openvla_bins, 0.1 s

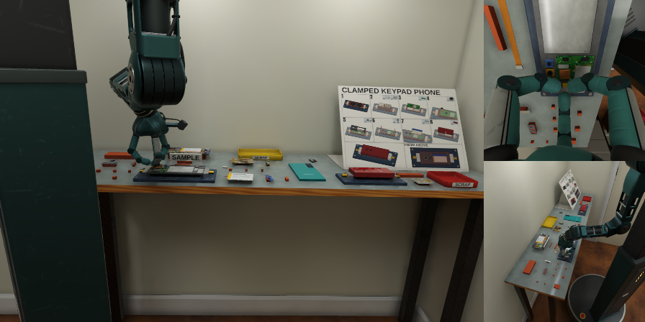R -260 12 888, -2 96 27, -48 23 -85, 11, tips 0 -14 136, 12 7 136, -12 7 136. Base. Camera 296, 3 -96 -28

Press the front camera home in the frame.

127 129 128 128 128 128 6 128 129 128 127 127 128 129 127 128 128 128 128
